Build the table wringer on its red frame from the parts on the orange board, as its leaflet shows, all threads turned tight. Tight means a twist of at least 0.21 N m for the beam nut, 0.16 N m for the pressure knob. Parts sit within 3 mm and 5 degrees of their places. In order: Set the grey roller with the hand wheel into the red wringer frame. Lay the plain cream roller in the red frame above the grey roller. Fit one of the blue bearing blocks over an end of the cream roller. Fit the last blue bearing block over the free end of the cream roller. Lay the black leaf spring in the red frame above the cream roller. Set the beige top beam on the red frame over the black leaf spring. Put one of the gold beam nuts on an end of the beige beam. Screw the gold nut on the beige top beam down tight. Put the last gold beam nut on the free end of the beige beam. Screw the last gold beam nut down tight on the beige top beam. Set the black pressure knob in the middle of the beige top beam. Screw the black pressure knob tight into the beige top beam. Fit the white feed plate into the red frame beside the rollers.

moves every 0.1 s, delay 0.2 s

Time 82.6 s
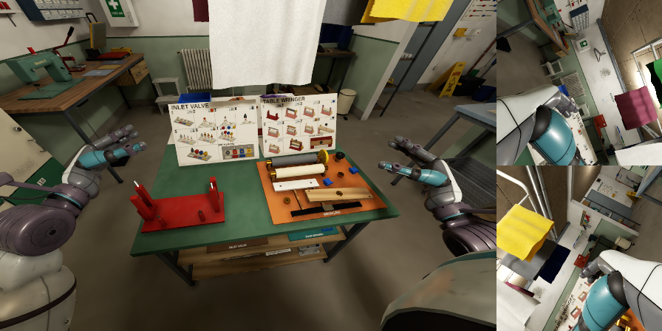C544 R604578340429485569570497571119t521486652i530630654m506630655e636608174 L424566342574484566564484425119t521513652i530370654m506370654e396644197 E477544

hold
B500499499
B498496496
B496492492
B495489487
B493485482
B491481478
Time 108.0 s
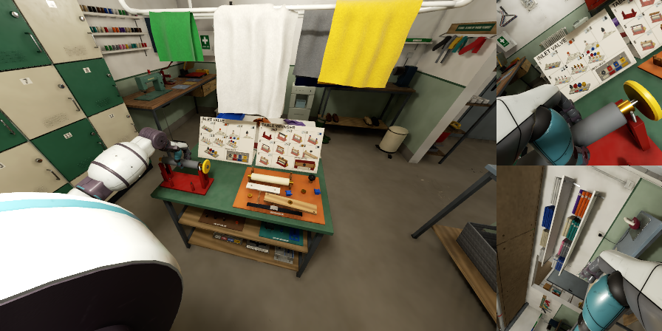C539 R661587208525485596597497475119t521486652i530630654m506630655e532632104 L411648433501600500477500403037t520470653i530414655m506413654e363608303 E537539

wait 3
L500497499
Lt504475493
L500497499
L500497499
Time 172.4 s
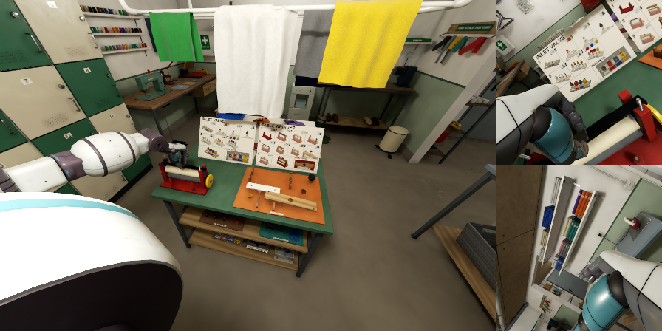C539 R661587208525485596597497475119t521486652i530630654m506630655e532632104 L406651434497600501474500404017t521461653i530424655m506424654e350574308 E537539

hold
hold
L500499499
Lm500506497
Lt502482495
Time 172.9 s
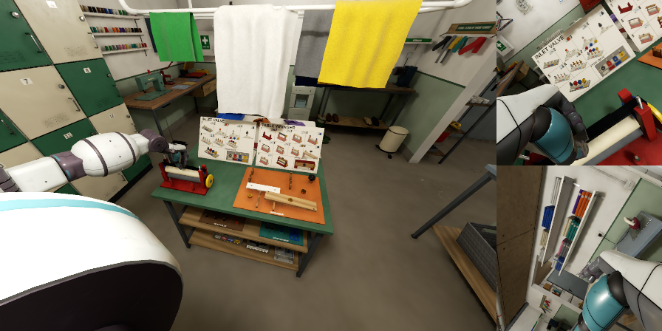C539 R661587208525485596597497475119t521486652i530630654m506630655e532632104 L406652434497600501473500404017t521461653i530424655m506424654e350574309 E537539

Li499512496
L500498500
hold
hold
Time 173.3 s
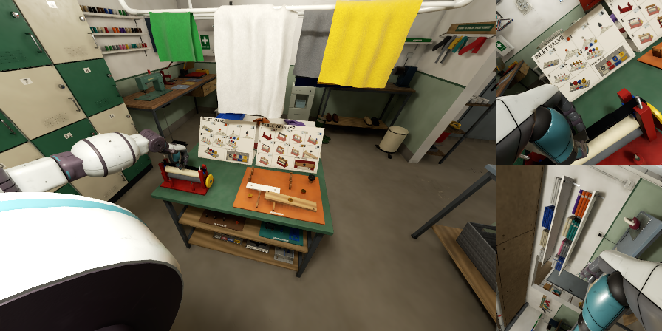C539 R661587208525485596597497475119t521486652i530630654m506630655e532632104 L406652434497600501473500404017t521461653i529424655m505424654e350574309 E537539

hold
L501498500
L502499500t501486496i500509497m501504498
Lt500495499i500503499m500501499
Lt500501500i500499500m500499500
hold
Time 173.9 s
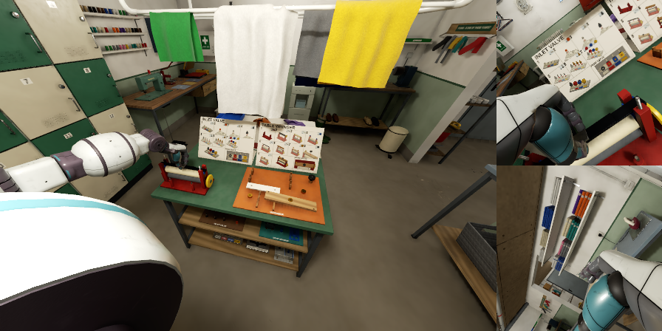C539 R661587208525485596597497475119t521486652i530630654m506630655e532632104 L406652434497600501473500404018t521462653i529424655m506424654e350573309 E537539

Lt500501500i500499500m500499500
Lm500499500
Lt500503500i500497500m500497500
Lt500506499i500494499m500494500
Li500495500
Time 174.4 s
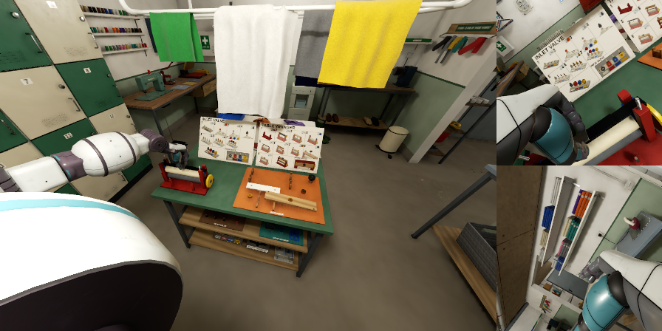C539 R661587208525485596597497475119t521486652i530630654m506630655e532632104 L406651435497600501473500404021t521464654i529422655m505422654e350573309 E537539

Lt500502500m500497501
L500498500i501498500m500498501
L500485500t501503501i501496500m500496501
L503471498501500500500t501507500i500492500m500492500
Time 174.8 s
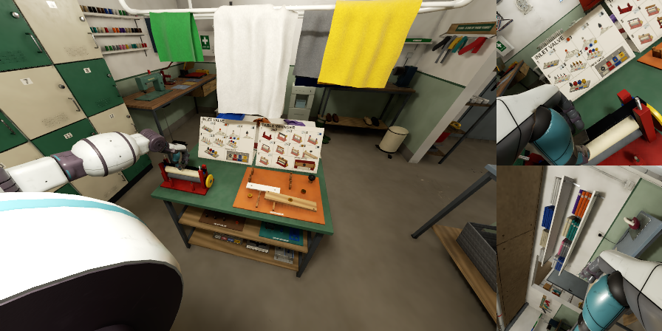C539 R661587208525485596597497475119t521486652i530630654m506630655e532632104 L406651434497600501473500404032t521469653i529417655m505417654e350573309 E537539

L513463490506500499500t500510500i500490500m500490500
L524464481510500498500t500511500i500489500m500489500e492517474
L534474473512499497500t500512500i500489500m500489500
L542485469512500497500t500511500i500490500m500489500
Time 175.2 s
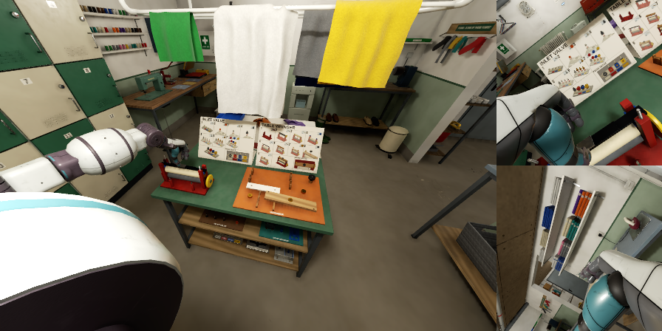C539 R661587208525485596597497475119t521486652i530630654m506630655e532632104 L409641433498600504473504404045t521474654i530409655m505410655e349576305 E537539

L547497468512500497500
L549502469512500497500
L549505470511500497500e508533483
L549507471510500497500e511533487
